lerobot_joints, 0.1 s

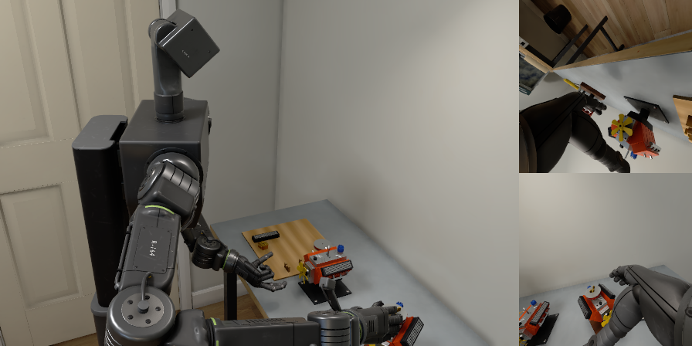R joints -38 79 24 108 134 -35 -1, 449 -328 274, 1 81 -58, 100 -1 1, 81, tips 12 -21 97, 17 101 98, 3 101 98, -11 101 96, -23 96 79. L joints -12 24 -68 115 -76 -58 -29, 311 28 94, 93 37 0, -33 83 45, 81, tips 12 10 103, 20 -86 105, 5 -86 106, -8 -34 56, -18 -33 50. Torso joints 816. Base. Camera 206 -1035 940, 4 89 -45, 100 -4 2
{"right_j1.pos": -37.6, "right_j2.pos": 79.4, "right_j3.pos": 24.4, "right_j4.pos": 107.9, "right_j5.pos": 134.0, "right_j6.pos": -35.3, "right_j7.pos": -0.9, "right_grip.pos": 100, "right_thumb_x.pos": 12.5, "right_thumb_y.pos": -21.5, "right_thumb_z.pos": 97.0, "right_index_x.pos": 17.4, "right_index_y.pos": 100.7, "right_index_z.pos": 97.6, "right_middle_x.pos": 3.1, "right_middle_y.pos": 100.8, "right_middle_z.pos": 98.5, "right_ring_x.pos": -10.6, "right_ring_y.pos": 101.3, "right_ring_z.pos": 95.5, "right_little_x.pos": -23.3, "right_little_y.pos": 96.4, "right_little_z.pos": 79.3, "left_j1.pos": -12.3, "left_j2.pos": 24.5, "left_j3.pos": -67.8, "left_j4.pos": 114.8, "left_j5.pos": -75.8, "left_j6.pos": -58.2, "left_j7.pos": -28.8, "left_grip.pos": 100, "left_thumb_x.pos": 12.4, "left_thumb_y.pos": 9.8, "left_thumb_z.pos": 103.4, "left_index_x.pos": 19.6, "left_index_y.pos": -86.4, "left_index_z.pos": 105.2, "left_middle_x.pos": 5.1, "left_middle_y.pos": -85.6, "left_middle_z.pos": 105.6, "left_ring_x.pos": -8.0, "left_ring_y.pos": -33.7, "left_ring_z.pos": 55.6, "left_little_x.pos": -17.5, "left_little_y.pos": -32.7, "left_little_z.pos": 50.1, "t1.pos": 816.1, "forward.pos": 0.0, "left.pos": 0.0, "turn_left.pos": 0.0}

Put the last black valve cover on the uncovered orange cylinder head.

{"right_j1.pos": -37.5, "right_j2.pos": 79.5, "right_j3.pos": 24.4, "right_j4.pos": 107.9, "right_j5.pos": 134.0, "right_j6.pos": -35.2, "right_j7.pos": -0.9, "right_grip.pos": 100, "right_thumb_x.pos": 11.6, "right_thumb_y.pos": -20.8, "right_thumb_z.pos": 97.7, "right_index_x.pos": 17.3, "right_index_y.pos": 100.1, "right_index_z.pos": 97.8, "right_middle_x.pos": 3.2, "right_middle_y.pos": 100.4, "right_middle_z.pos": 99.1, "right_ring_x.pos": -10.5, "right_ring_y.pos": 101.0, "right_ring_z.pos": 95.1, "right_little_x.pos": -23.5, "right_little_y.pos": 97.6, "right_little_z.pos": 77.9, "left_j1.pos": -12.3, "left_j2.pos": 24.5, "left_j3.pos": -67.8, "left_j4.pos": 114.8, "left_j5.pos": -75.8, "left_j6.pos": -58.2, "left_j7.pos": -28.8, "left_grip.pos": 100, "left_thumb_x.pos": 12.3, "left_thumb_y.pos": 10.4, "left_thumb_z.pos": 103.7, "left_index_x.pos": 19.2, "left_index_y.pos": -88.7, "left_index_z.pos": 104.5, "left_middle_x.pos": 5.0, "left_middle_y.pos": -89.6, "left_middle_z.pos": 105.3, "left_ring_x.pos": -8.1, "left_ring_y.pos": -33.9, "left_ring_z.pos": 55.9, "left_little_x.pos": -17.3, "left_little_y.pos": -32.7, "left_little_z.pos": 50.1, "t1.pos": 816.1, "forward.pos": 0.2, "left.pos": 0.0, "turn_left.pos": 0.0}
